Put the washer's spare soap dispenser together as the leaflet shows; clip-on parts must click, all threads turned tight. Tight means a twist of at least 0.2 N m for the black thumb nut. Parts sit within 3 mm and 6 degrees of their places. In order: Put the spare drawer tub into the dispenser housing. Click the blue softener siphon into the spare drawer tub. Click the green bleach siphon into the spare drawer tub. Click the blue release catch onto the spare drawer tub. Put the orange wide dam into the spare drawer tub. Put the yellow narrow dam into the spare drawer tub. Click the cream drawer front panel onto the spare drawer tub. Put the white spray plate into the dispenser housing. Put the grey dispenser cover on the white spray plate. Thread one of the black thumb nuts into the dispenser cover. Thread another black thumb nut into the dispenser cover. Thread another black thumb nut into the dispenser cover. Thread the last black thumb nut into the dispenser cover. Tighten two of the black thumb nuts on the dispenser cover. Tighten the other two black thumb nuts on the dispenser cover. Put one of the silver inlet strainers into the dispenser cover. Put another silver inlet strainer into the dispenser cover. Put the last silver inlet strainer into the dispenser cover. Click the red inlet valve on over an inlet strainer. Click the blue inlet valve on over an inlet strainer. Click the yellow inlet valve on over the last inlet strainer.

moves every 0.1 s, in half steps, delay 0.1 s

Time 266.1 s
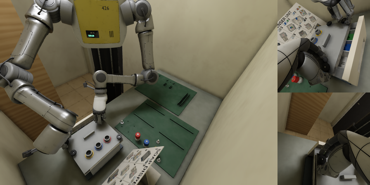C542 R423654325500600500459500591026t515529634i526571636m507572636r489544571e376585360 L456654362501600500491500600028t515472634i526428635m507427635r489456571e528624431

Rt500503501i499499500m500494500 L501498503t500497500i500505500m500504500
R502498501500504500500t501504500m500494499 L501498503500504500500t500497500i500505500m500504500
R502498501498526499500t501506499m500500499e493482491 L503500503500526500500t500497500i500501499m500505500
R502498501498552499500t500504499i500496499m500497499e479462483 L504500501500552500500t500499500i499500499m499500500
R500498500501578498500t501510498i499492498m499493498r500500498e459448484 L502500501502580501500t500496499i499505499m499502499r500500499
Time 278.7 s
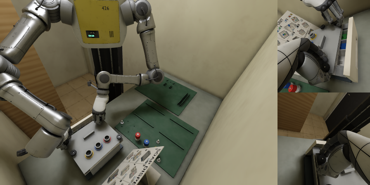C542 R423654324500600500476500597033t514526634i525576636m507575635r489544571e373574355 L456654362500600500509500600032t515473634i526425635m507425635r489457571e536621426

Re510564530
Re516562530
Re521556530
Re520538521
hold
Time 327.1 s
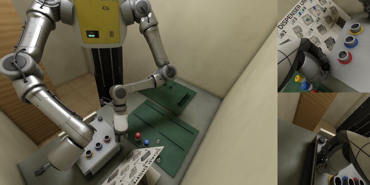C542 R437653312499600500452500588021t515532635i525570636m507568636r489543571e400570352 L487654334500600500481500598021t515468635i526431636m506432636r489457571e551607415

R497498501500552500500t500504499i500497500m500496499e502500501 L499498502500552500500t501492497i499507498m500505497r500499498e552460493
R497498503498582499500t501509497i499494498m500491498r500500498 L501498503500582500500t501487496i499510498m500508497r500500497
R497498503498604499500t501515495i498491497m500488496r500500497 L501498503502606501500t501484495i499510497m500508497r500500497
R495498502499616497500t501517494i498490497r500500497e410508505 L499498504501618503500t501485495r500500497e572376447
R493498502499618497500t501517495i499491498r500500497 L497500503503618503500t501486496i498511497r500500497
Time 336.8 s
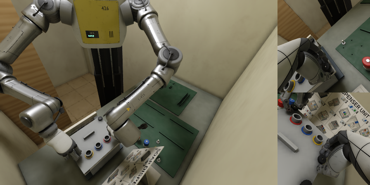C542 R436654312498600499592502462032t515527634i526576635m507575635r489544566e345577369 L487654333502600500575499434034t515474634i526424635m506423635r489455565e547565381

R498496499503412499500r500500504 L502498505499412504500r500501505e580492542
R501496503503414499500 L503498503497414501500m501501500r500501503
R505496504504416500500 L502500501497416501500r500501502e554468526
R505496504504420500500i500499500 L499500502497420501500
R504496501503426499500 L499500504497428501500i499500500m499498501e534476518
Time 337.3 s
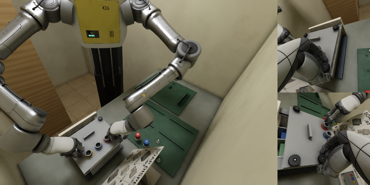C542 R436654312499600499593501538033t515526634i526576635m507575635r489544571e360571358 L487654334502600501600498508033t515474634i526425635m507425635r489457571e564558388

R502498501502434501500 L497500507497436503500e535530537
R501498503501436503500 L494500510499440504500e536594568
R503496503501426503500 L496500509497428501500m500501500e520636585
R504498506501404503500 L502500505496404499500m500501500
R504498506501388503500 L504500501496386499500
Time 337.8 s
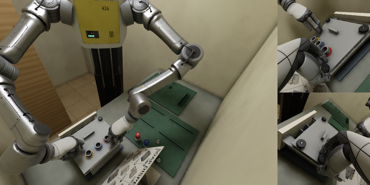C542 R436654311501600499550500587033t515526634i526575635m507575635r489544571e382571352 L486654334500600502575499567033t514474634i525425635m507425635r489457571e570581406

R502498505500382504500 L502500501496380499500
R500496504500390504500e601490499 L497500501497388497500e416608534
R500496504500406504500 L496500500497406497500
R499496504499434502500 L497498501498434495500
R499498504499468502500 L499498504498468495500
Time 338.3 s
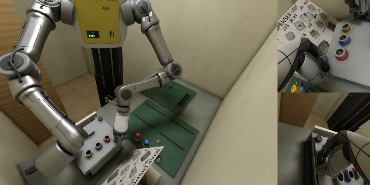C542 R437654312501600500459500591033t515526634i526575635m507575635r489544571e400569351 L486654334498600501489499599033t514474634i525425635m507425635r489457571e553606415

hold
hold
L501500503
R500498504
Ri500499500m500498500 Lt500499500m500502500
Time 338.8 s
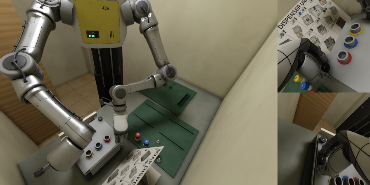C542 R437654312500600500452500588033t515526634i526575635m507575635r489544571e401569351 L487654334500600500481500598033t514474634i525425635m507425635r489457571e551607415

R498498506t501503500i500496500m500495500 Lt501495500i500504500m500505500
Ri500496500m500495500 Lm500505500
R498498506t500503500i500496500m500495500 Lt501496500i500504500m500505500
Rt500503501i500496500m500495500 Lt501496500i500504500m500505500
Ri500496500m500500499 Li500504500m500501499
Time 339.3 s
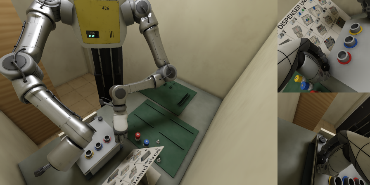C542 R437654312500600500452500588024t515530634i526570635m507570636r489544571e400569351 L486654334500600500481500598023t515469634i525430635m507430636r489457571e551607415

R499498504500502500500t501504500i499500500m500501499 L499500502502504501500t500499500i500505500m500500499
R499498502500526500500t501506500i500501500 L499500502502526501500t500497499i500501499m500504498
R499498502500556500500t500503499i500498499m500499500 L499498502500556500500t501491497i500503498m500507498r500499498e553458491
R497498503500586500500t501508498i499493499m500496499r500500499 L501500503500586500500t501485496i499506498m500509498r500500497
R495498502498606499500t501514496i498490498m500493498r500500497e437504501 L501498503502608501500t501484495i499507498m500509497r500500497
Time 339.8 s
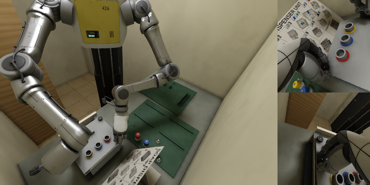C542 R437654312499600500477500597020t516533634i526570635m507570635r489544571e397570351 L486654334501600500509500600019t516467634i526432635m507432635r489456570e561599414

R495498502499616497500t501517494i498490497m499493497 L499498504502618501500t501484495r500500497
R495498502499616497500t501517495i499489497m499493498r500500497 L499500504501618503500t501484495r500500497
R495496502500600496500t501517495r500500497e394510518 L501498503502600505500t501484495r500500497e512348408
R495496502500582496500t501517495i498490497r500500497 L502498501503578503500t501484495i499505499r500499497
R496496505499570497500t501516495r500500497 L504498500502566501500t501484495r500499497
